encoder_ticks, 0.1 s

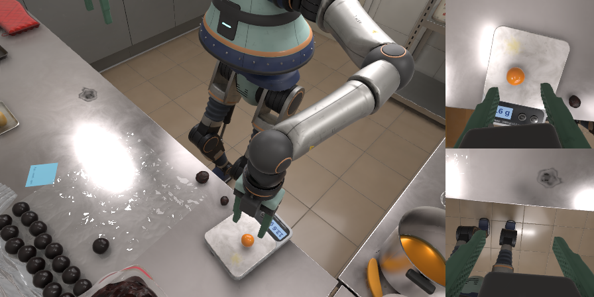R joints 118 40 -98 96 -67 98 -124, 434 -182 288, 0 0 -100, 0 -100 0, 80. L joints 94 60 -102 71 94 -80 23, 509 442 103, 5 0 -100, 21 -98 2, 49. Torso joints 379. Camera 775 602 705, -47 -44 -77, -71 70 4
3395,2500,936,3135,1282,3167,638,80,3120,2729,891,2857,3121,1137,2309,49,379

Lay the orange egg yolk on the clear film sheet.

3394,2500,936,3135,1282,3167,638,80,3112,2726,891,2852,3118,1147,2307,49,379
